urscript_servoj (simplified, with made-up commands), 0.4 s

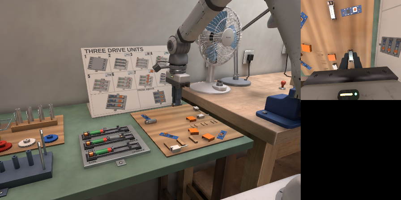R joints -7 27 103 -1 51 -85, 580 63 900, 0 -1 -100, 100 5 0, 16. Torso joints 417. Camera -95 420 1172, 89 -32 -33, -34 -94 0
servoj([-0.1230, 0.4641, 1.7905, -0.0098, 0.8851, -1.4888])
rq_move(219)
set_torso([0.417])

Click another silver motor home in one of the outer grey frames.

servoj([-0.3562, 0.4593, 1.7968, -0.0332, 0.8929, -1.2492])
rq_move(255)
